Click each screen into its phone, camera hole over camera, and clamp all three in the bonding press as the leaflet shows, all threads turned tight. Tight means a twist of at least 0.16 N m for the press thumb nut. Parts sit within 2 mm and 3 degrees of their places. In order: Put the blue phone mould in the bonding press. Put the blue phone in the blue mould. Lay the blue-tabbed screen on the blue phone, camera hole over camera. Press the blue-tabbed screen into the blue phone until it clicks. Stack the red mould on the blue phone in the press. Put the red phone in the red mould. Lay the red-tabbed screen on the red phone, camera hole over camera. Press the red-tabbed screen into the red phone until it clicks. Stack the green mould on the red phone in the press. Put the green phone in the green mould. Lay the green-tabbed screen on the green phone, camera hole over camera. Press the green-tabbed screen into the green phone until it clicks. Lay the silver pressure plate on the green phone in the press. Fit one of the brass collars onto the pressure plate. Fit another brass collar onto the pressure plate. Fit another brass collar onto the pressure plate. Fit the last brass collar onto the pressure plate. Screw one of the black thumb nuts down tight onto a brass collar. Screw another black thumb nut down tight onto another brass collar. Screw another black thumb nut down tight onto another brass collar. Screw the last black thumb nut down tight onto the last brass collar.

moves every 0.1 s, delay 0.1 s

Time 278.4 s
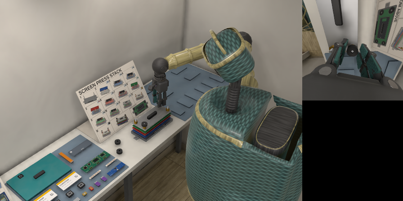C536 R516798659500600500441500581036e629727700

R500500500500449500500
R499499500500448500500e498501500
R499499499500448500500
R500500499500449500500
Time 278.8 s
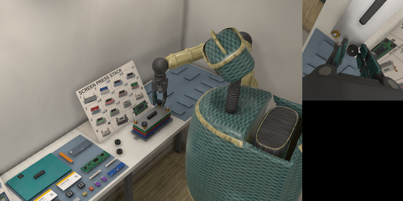C536 R516798659500600500401500517036e629727700

R500500499500449500500
R500500499500449500500e499502500
R500499499500449500500
R500499500500455500500
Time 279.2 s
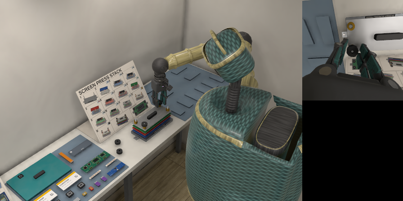C536 R516798659500600500418500443036e629727700

R500500500500465500480
R500500499500478499500
hold
hold
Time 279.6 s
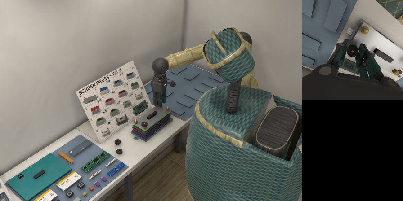C536 R516798659500600500459501409028e628727700

hold
hold
R500499499500512500500e500503500
R500499499500525500500
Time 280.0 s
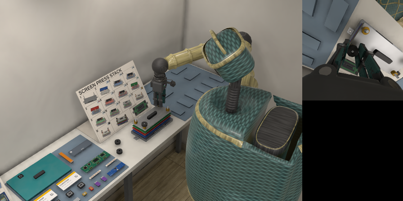C536 R516798659500600500453500412027e628727700

R500499499500538500500
R500499499500547500500
R500499499501551500500e500500500
R500499499501552500500
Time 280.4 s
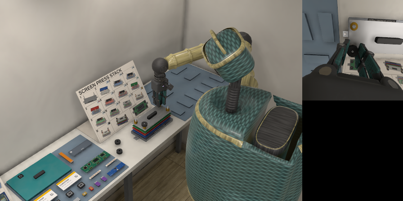C536 R516798659500600500409500459027e629727700

R500499500501552500500
R500499500501552500500e500501500
R500499500501552500500
R500499500501552500500
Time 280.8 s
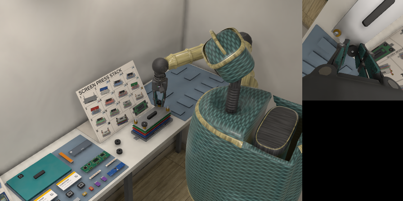C536 R516798659500600500403500526027e629727700

R500499500501552499500
R500499500501552499500e497499500
R500499500501551499500
R500499500501551499500
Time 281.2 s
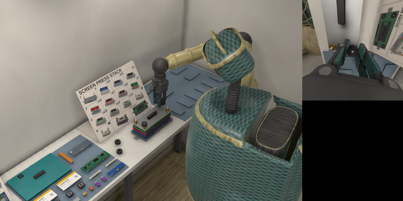C536 R516798659500600500458500591027e629727700

R500499499501552499500e499502501
R500499499501552499500
R500499499501552500500
R500499499501552500500
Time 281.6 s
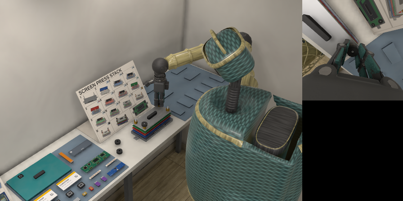C536 R516798659500600500534500594027e629727700

R500498499501552499500
R500498499501552499500
R500498499501552499500e500501501
R500498499501550499500
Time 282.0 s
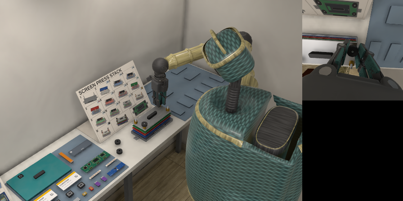C536 R516798659499600500591501542027e629727700

R500498499501542499500
R500498499501531499500
R500498499501517499500
R500498499500506499500
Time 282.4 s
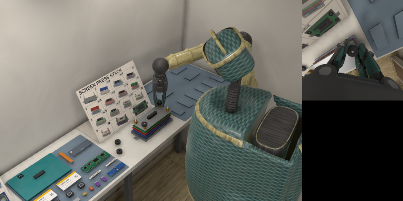C536 R516798659499600500600501498027e629727700

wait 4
R500497499
hold
hold
R500497499500512499500
R500497499501523499500
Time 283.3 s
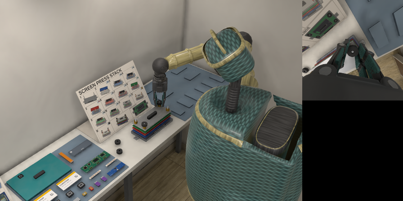C536 R516798659499600500600501496027e629727700

R500497499501527499500
R500497499500526499500
R500497499500517499500e498501500
hold
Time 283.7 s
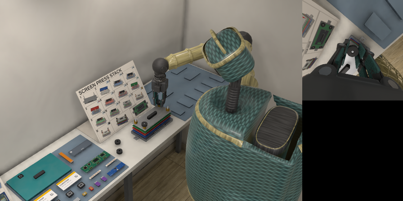C536 R516798659499600500591501458027e629726700

R500497499500502499500
hold
R500497499500501499512
hold
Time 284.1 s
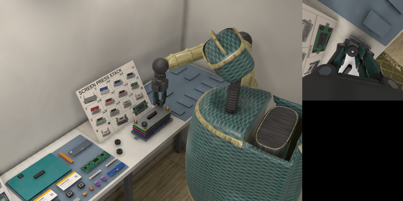C536 R516798659499600500590501456027e629727700

hold
hold
hold
R500500499
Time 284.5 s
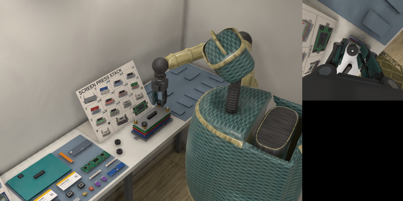C536 R516797659500600500590500455039e629726700

R500498499
R500493499
R499486498500499500500
R495477495500494500500
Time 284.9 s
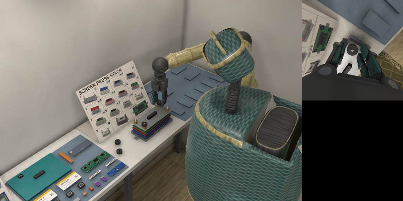C536 R516796659500600500590500455039e629726700

R491472490500488500505
R485477485500481500500
R480485479500474500500e471490503
R474493473500466500500e460492503
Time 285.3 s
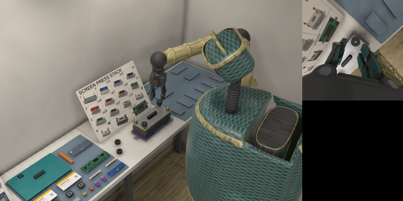C536 R511785654500600500597500477044e620720701

R470499469500459500500e453491502
R466502465499454500500e448491500
R464503462499452500500e444492498
R463503461500451500500e440495495
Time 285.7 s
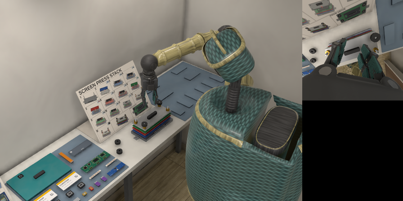C536 R500785642500600500595500530044e604717701

R463503461500451501500
R463504461499450501500
R463503461499450500500e444499488
R463503462499451500500e444502485
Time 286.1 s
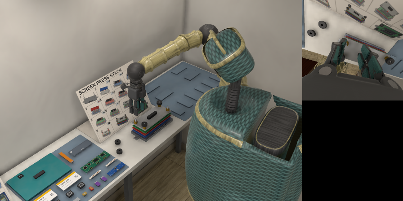C536 R484786626500600500549499587044e578715698

R464504463499452501500e449503484
R468506467499457501500e455505484
R473510471499462501500e461508485
R478516478500470501500e469510488
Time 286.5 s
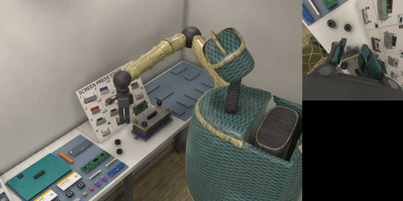C536 R469788610501600500481500598044e555716692

R484522483500478501500e477512491
R490528489500485501500e484515494
R494533493500491500500e488520497
R497533497
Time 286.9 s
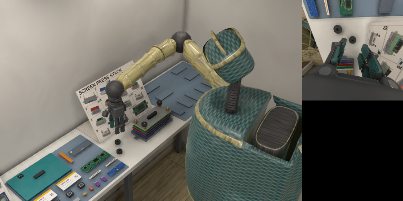C536 R461800601500600501445500584044e542723687

R500530499
R501520500500500501500
R501510500
R500504501
